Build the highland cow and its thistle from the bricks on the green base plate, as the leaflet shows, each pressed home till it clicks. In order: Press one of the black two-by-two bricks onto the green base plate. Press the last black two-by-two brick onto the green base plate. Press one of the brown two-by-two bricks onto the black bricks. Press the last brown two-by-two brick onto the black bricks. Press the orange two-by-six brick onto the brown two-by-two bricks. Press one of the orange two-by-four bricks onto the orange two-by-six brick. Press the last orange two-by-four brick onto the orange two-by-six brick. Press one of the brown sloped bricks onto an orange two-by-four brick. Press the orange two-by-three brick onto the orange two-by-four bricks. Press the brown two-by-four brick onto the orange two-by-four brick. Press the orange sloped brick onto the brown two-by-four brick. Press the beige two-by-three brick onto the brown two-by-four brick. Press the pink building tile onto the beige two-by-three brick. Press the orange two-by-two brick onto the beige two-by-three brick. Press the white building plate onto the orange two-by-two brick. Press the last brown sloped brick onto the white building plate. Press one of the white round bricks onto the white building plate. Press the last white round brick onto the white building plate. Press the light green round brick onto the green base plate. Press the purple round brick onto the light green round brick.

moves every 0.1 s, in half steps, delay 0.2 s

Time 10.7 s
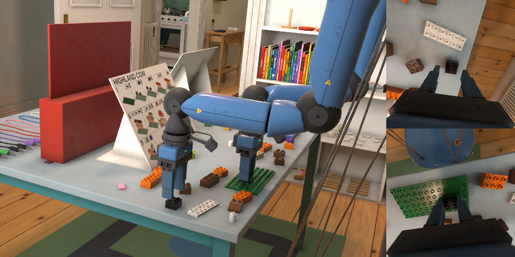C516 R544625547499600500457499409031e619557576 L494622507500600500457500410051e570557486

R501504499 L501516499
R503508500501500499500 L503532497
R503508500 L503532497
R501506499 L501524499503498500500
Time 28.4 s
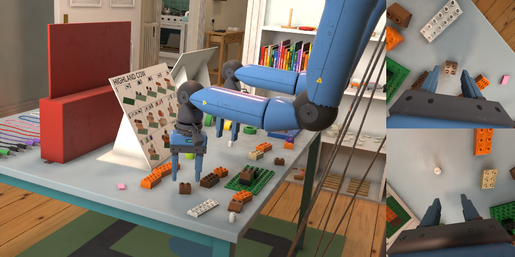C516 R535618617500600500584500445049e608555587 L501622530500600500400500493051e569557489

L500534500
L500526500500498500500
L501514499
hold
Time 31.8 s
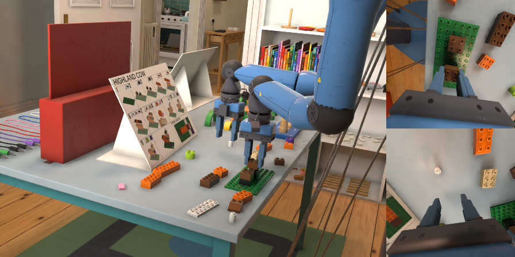C516 R534618617500600500583500444049e608555587 L551620561500600500409500542030e577558486

L503504500
L501508499
L500508500
L500506500
L500506500
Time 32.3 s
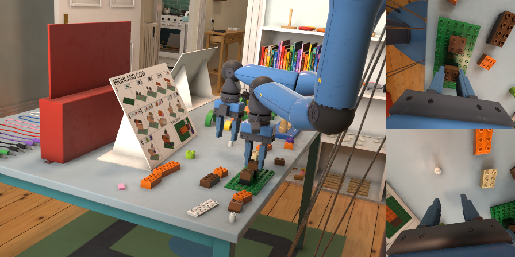C516 R534618617500600500583500444049e608555587 L551621561500600500409500542030e577558486

L501508499
L500512500
L500516500
L500514500
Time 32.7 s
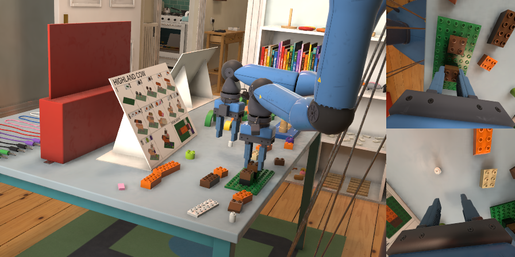C516 R534618617500600500583500444049e608555587 L551622561500600500409500542030e577558486

hold
hold
L501506499500500500508
L501500499500500500518
hold
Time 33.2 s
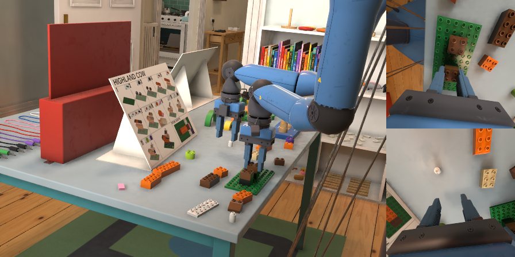C516 R535618617500600500583500444049e608555587 L551623561500600500409500542030e577558486

L500498500
hold
hold
hold
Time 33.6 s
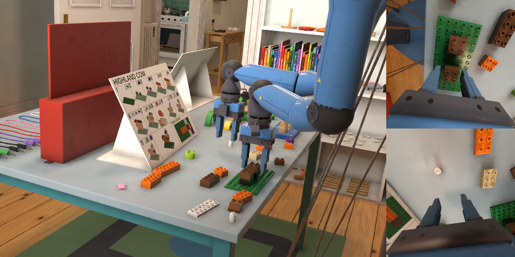C516 R534618617500600500583500444049e608556587 L551623561500600500409500542048e577558486

hold
R488496487499500501497 L500482500
R473490470496500504500 L497464497
R452480446491500505500 L477448480
R432472427488500508500 L451440461
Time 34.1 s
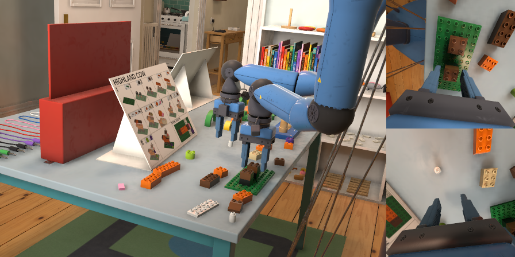C516 R533618616500600500583500444049e608555587 L551621561500600500409500542048e577558486

R420466413487500509500 L427454439
R416464406485500511500 L409474423500498500500
R413466403485500511500 L402488418
R410470403484500509500 L402496418
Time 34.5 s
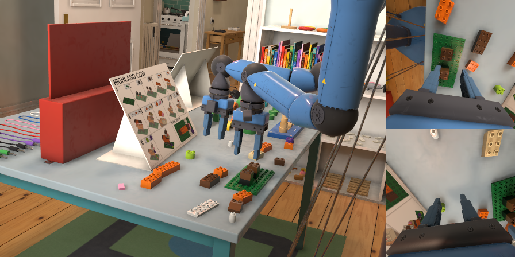C516 R520613601495600492583500444046e601553586 L542610553500600500409500542048e579558483

R410482403484500509500 L406500423499498501500
R413498403484500512500 L416500430
R425526414485500511500 L438500448
R443550430487500509500 L459498467
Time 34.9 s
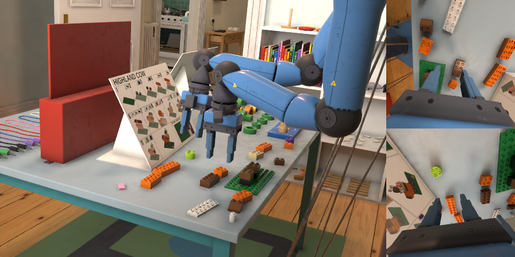C516 R501607580488597481583499444046e587548583 L521608536501600501409500541048e580558482

R466552456491500508500 L480498483
R484540479
R495522494497500503500
hold
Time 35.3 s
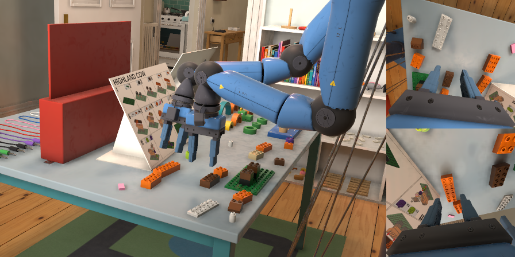C516 R488615564482595473583499445046e576542580 L511608528500600501409500541048e577558484

hold
hold
R500526497
R497550494
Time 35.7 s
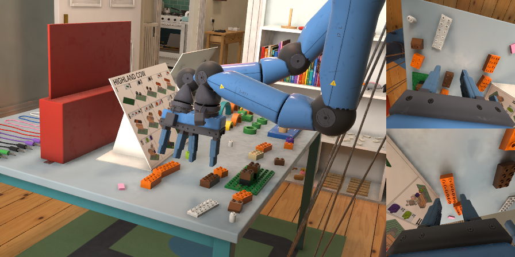C516 R487618563481594471583500445046e575541580 L511608528500600500409500541048e578558484

R497548494
R497536497
R500520500 L500500500
hold
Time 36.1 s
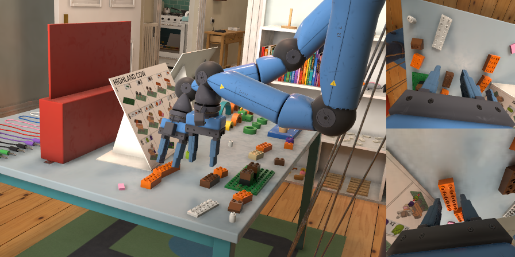C516 R487626562481594471583499445046e571538579 L511608528500600500409500541048e578558484

hold
R500500500500500500460
R500500500500500500460
R500498500500500500460
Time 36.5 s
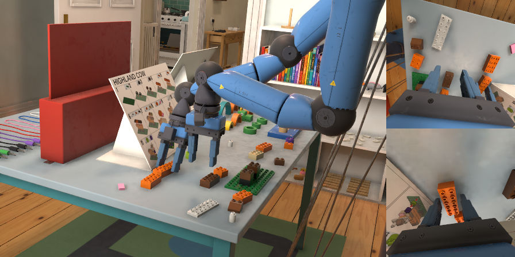C516 R487628562481594471583500445046e569536579 L511608528500600500409500541048e578558484

hold
R500500500500500500468
hold
hold
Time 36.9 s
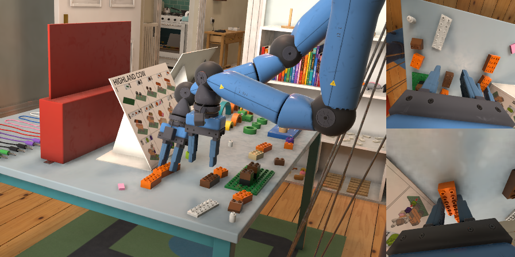C516 R487628562481594471583500445031e569536579 L511608528500600500409500541048e577558484

hold
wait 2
L486500505500500500503
R501498499 L465500512
R500482500 L438500521
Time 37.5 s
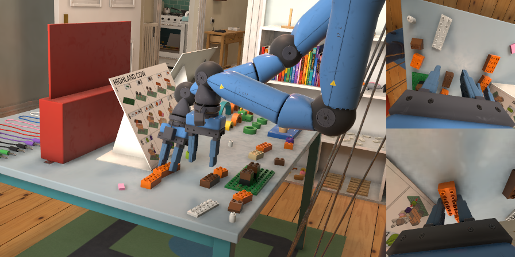C516 R487628562481594471583500445031e568536579 L511608528500600500409500541048e577558484

R503464500 L418500528
R521456497500498500500 L412504531
R544452492500496500500 L418510528
R561450491500494500500 L424516526
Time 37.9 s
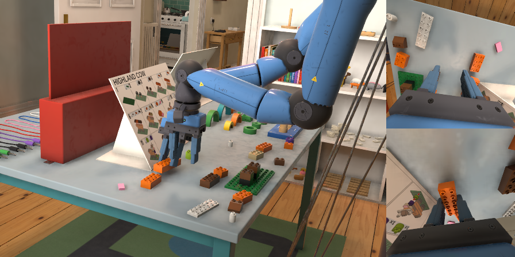C516 R487623562481594471583500445031e572539579 L496609533500600500409500541051e567557491

R586456488500494500500 L434532522
R607464485500494500500 L442548520
R621468483499492499500 L464550511
R626468481499490499500 L487540504
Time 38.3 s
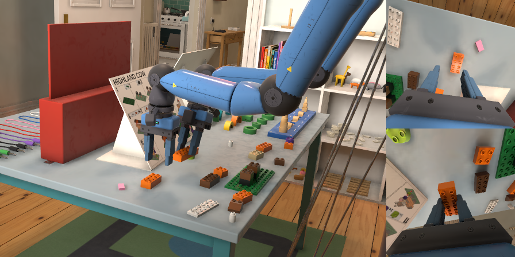C516 R503613560482594471585501448031e590550579 L480615538501600500409501541051e551552499

R630472480499490499500 L499522501
R630480480499492499500 L503506500
R619502482499492499500
R600526486500492500500
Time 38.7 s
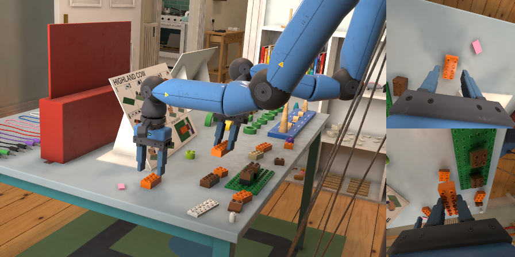C516 R530607556483594470588501453031e616557579 L477622539500600500409500541051e545550501

R561540491500494500500
R523542496
R504528499500498497500
hold
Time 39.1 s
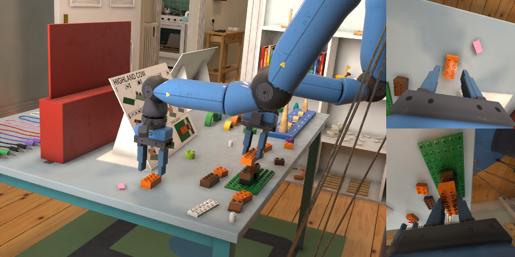C516 R548612554485594469590501457031e636557580 L477622539500600500409500541051e546550501

R499500501500500500500
hold
hold
hold
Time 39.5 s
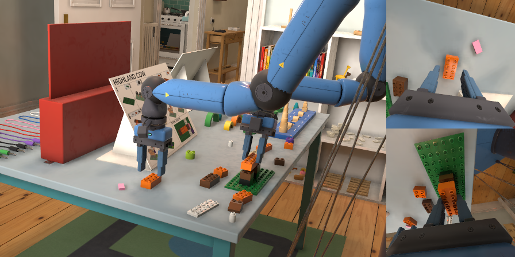C516 R548615554486594469591500458031e636557580 L477622539500600500409500541051e546550501

R500504500 L500518500
R500508500 L500536497
R500506500 L500536497
R501506501 L501526499
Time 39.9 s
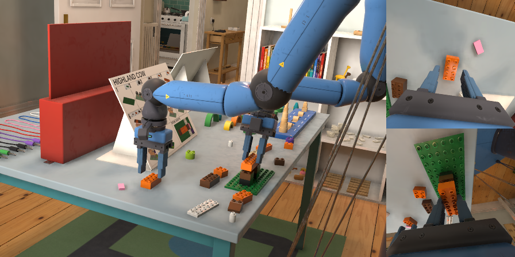C516 R548615554486594469591500458031e636557580 L477625539500600500409500541051e546550501

R501506501 L500514500
R501508499
R501514499
R501522499
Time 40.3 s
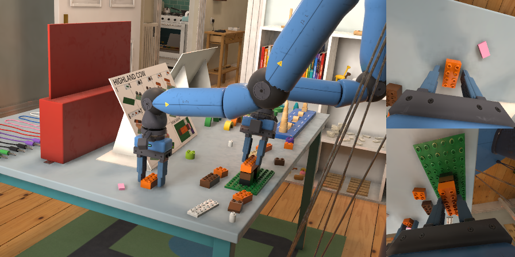C516 R548616554486594469591500458031e636557580 L477630539500600500409500541051e545549502

R501522499
hold
hold
R501518499
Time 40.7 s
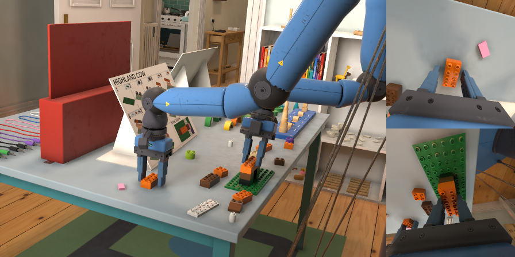C516 R548617554485594469591500458031e636557580 L477630539500600500409500541051e544549502

hold
L496502501
hold
hold
hold
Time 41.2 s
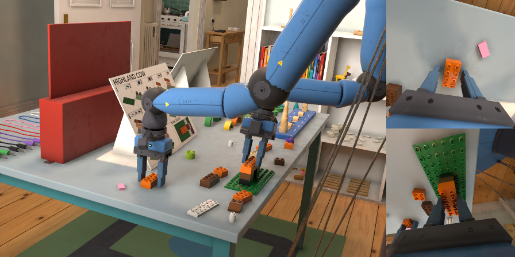C516 R548617554485594469591500458031e636557580 L477630539500600500409500541051e544549502

R501508499501500499508 L500500500500500500460
R501502499501500499518 L500500500500500500460
R501500499 L499500501499500499460
hold
L500498500
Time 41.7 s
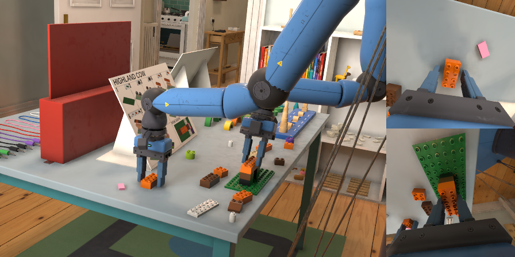C516 R548617554485594469591500458031e636558580 L477630539500600500409500541051e544549502

L501500499500500500464
hold
hold
hold
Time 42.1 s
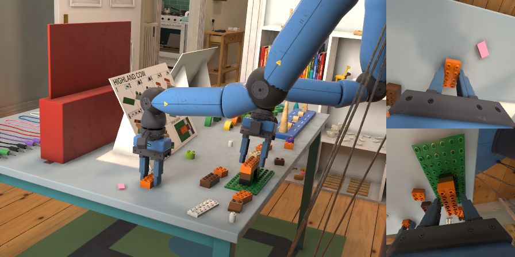C516 R548617554486594469591500458049e636557580 L477630539500600500409500541031e544549502

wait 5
L503500497
hold
hold
hold
R503482506 L501484501
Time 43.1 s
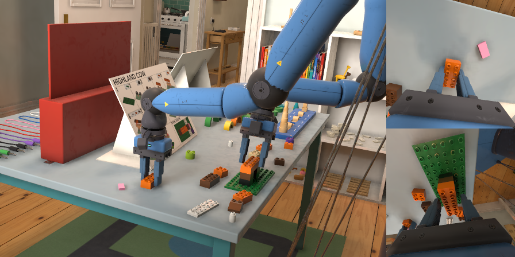C516 R548617554486594469591500458049e636557580 L477630539500600500409500541031e544549502

R506464516500500500503 L504464502
R515452543504502499500 L527446503
R524450572510506496500 L554436506
R533464600513510494500 L584440510
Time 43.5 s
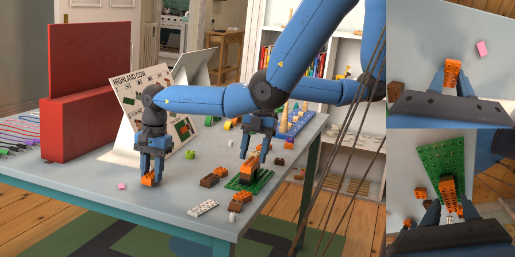C516 R549613556486594469591500458049e637557580 L477626539500600500409500541031e546550501

R537484620513510491500 L608450513
R537498628515510492500 L617460513501502499500
R537506628515510492500 L617464513
R537508628515512489500 L620466514
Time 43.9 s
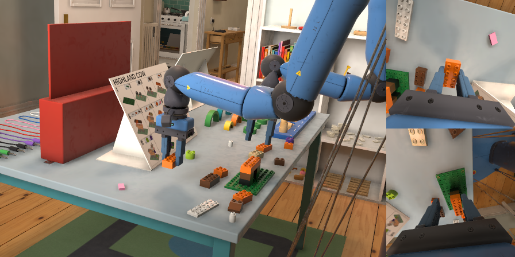C516 R555606576488597478588500452052e640557577 L494613541499600500409500541031e560555496

R535510629515512489500 L620468514
R536516627516510491500 L620472514499502499500
R536524624516510491500 L620480514
R531544606515510489500 L606506513
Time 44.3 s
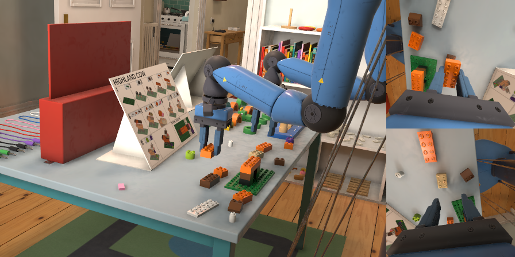C516 R563607604492599488584500445052e637557574 L520605544499600500409499541031e575558487

R524560583513510491500 L584530510
R513558547510506493500 L548540505
R503544516 L517538501
R500524503503500497500 L504524499
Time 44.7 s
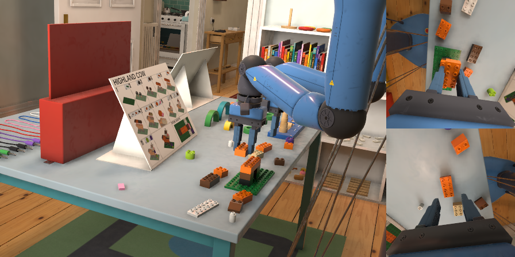C516 R569616627498600497579500439052e631558576 L542606547499600499409500542031e581558478

hold
hold
R500500500
R500504500 L500500500
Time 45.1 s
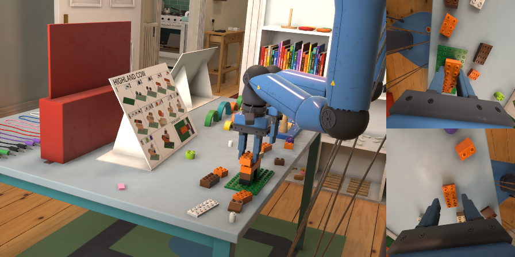C516 R570622629500600500579500438052e630558577 L545611547500600500409500542031e582557477

R500518500 L500504500
R501534501 L500508500
R501536501 L500508500
R503528500 L500506500
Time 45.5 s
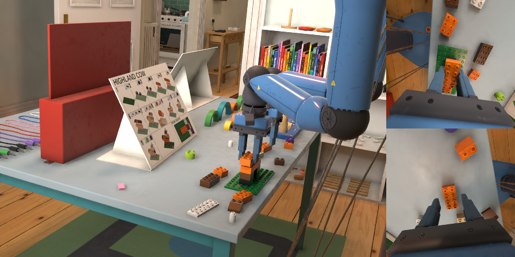C516 R570625629500600500579500438052e630558577 L545612547500600500409500542031e582557477

R503514500 L500506500
L501508499
L500514500
L500520500
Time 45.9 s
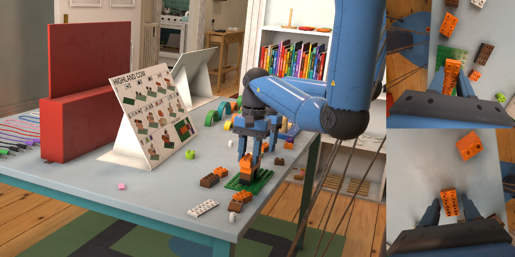C516 R570630629500600500579500438052e629558578 L545613547500600500409500542031e582557477

L501520499
hold
hold
hold
R499500501500500500460 L501508499500500500508
